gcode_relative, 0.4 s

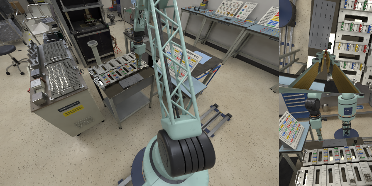R 822 -349 116, -2 1 -100, 100 4 -2, 6. Camera 42 167 795, 53 -36 -77, -56 -83 0

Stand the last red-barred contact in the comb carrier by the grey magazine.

G91 G1 X57.0 Y-48.7 Z-16.7 A-0.1 B-0.2 C1.0 S0.0
